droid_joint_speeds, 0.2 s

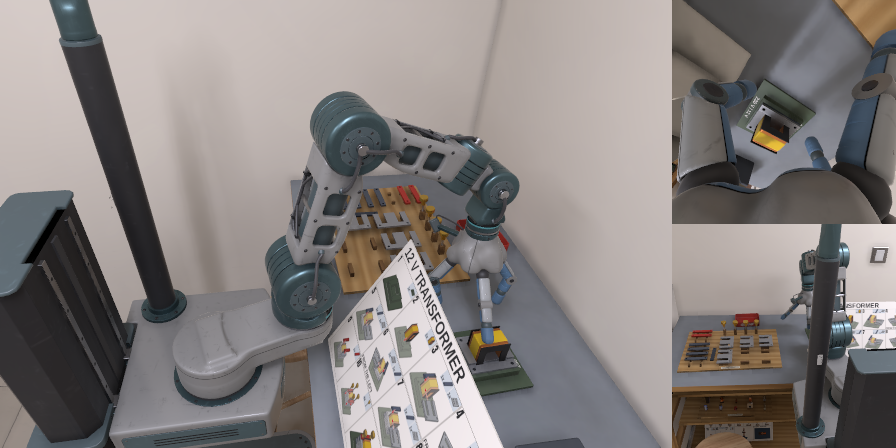R joints -16 7 9 113 9 58 10, 557 70 112, 1 -8 -100, 99 -13 2, 101, tips 0 -60 158, 124 0 138, 0 60 158, -124 0 138. Torso joints 578. Base. Camera 183 -508 764, 13 79 -60, 99 -15 2

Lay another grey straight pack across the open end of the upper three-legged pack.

[-0.51, 0.07, -0.15, 0.08, -0.11, 0.07, 1.21, 0.37, 0.000, 0.000, 0.000, 0.000, 0.000, 0.000, 0.000, 0.000, 0.000, 0.000, 0.000, 0.000, 0.000, 0.000, 0.000, 0.00]
